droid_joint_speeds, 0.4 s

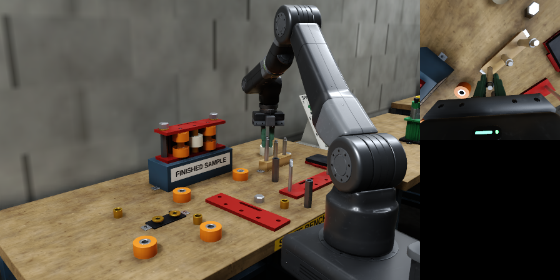R joints 14 56 59 0 65 11, 666 -212 102, 1 0 -100, -42 -91 -1, 15. Torso joints 510. Base. Camera -455 660 504, 84 -47 -26, -49 -87 -1

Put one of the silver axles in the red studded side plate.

[0.02, -0.38, 0.26, -0.01, 0.12, -0.10, 1.00, 0.000, 0.000, 0.000, 0.000]
